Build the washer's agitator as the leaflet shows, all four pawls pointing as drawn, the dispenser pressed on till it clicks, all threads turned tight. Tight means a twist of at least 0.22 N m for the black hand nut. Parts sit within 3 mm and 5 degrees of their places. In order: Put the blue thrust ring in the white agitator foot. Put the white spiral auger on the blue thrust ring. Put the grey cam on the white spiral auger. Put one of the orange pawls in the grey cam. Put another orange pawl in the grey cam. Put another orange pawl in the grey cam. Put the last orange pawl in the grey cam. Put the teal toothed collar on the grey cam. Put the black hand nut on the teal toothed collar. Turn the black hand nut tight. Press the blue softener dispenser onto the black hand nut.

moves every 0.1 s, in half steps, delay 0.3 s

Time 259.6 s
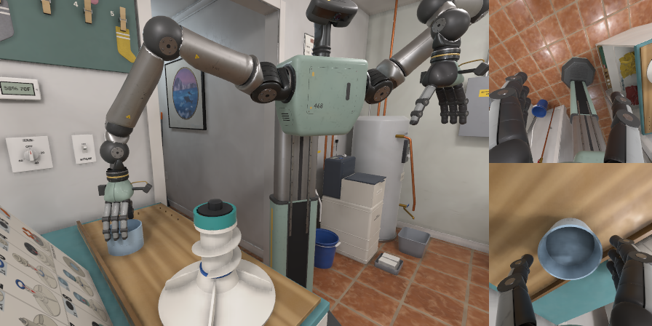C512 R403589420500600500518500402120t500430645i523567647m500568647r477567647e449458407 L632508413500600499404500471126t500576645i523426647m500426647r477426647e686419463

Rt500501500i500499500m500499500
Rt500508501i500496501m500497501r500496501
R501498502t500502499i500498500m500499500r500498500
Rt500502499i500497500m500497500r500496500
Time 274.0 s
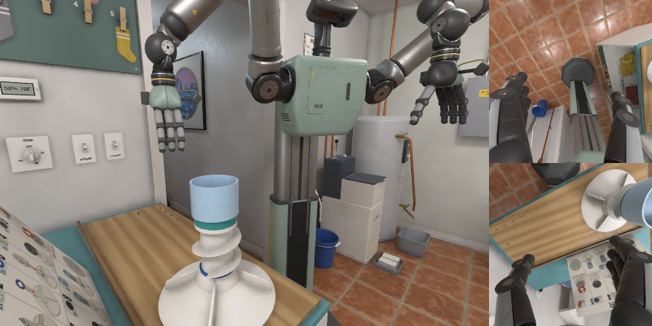C512 R448523407501600500543499410117t500432645i523567646m500567647r477567647e510404413 L632508413500600499404500471126t500576645i523426647m500426647r477426647e686419463

hold
hold
hold
hold
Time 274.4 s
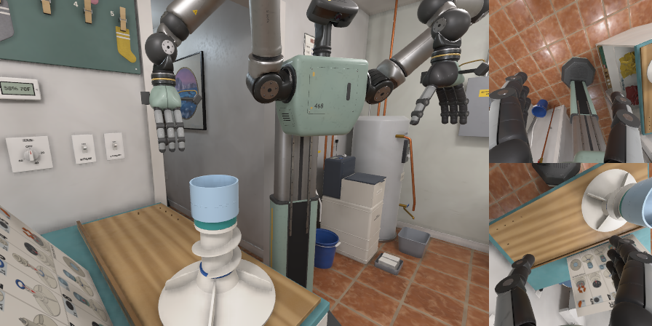C512 R448522407500600500543500410117t500432645i523567646m500567647r477567647e510404413 L632508413500600499404500471126t500576645i523426647m500426647r477426647e686419463

hold
hold
hold
hold
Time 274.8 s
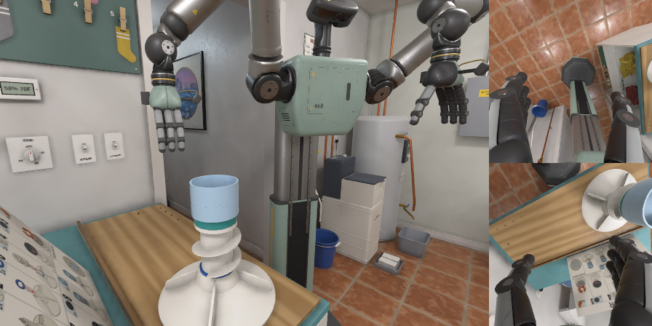C512 R448523407500600500543500410117t500432645i523567646m500567647r477567647e510404413 L632508413500600499404500471126t500576645i523426647m500426647r477426647e686419463

hold
hold
hold
hold
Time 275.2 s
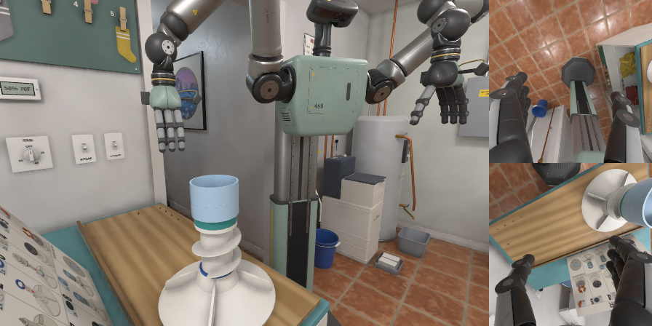C512 R448523407500600500543500410117t500432645i523567646m500567647r477567647e510404413 L632508413500600499404500471126t500576645i523426647m500426647r477426647e686419463

done
